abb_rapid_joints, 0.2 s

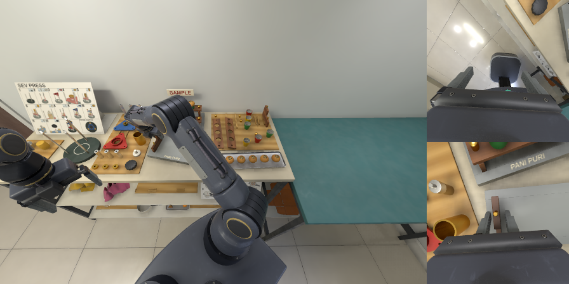R joints -18 59 -18 63 -26 56 75, 654 -184 67, 20 -27 -94, -80 -59 1, 30. L joints -22 16 -2 96 -19 76 26, 420 149 250, 0 0 -100, 0 -100 0, 110. Torso joints 538. Base. Head -41 50. Camera 32 -50 688, 48 -42 -77, -66 -75 0
T_ROB_R: MoveAbsJ [-18.4,59.3,-18.4,62.6,-26.2,55.8,75.3], vmax, fine, tool0;
T_ROB_R: g_MoveTo 30.4;
T_ROB_L: MoveAbsJ [-22.2,15.6,-2.1,95.8,-18.8,76.4,25.8], vmax, fine, tool0;
T_ROB_L: g_MoveTo 110.0;
Set_torso [538.2];
Set_base [0.0,0.0,0.0];
Set_head [-41.0,50.1];

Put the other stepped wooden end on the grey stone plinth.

T_ROB_R: MoveAbsJ [-18.7,58.6,-18.4,62.5,-26.1,56.7,74.9], vmax, fine, tool0;
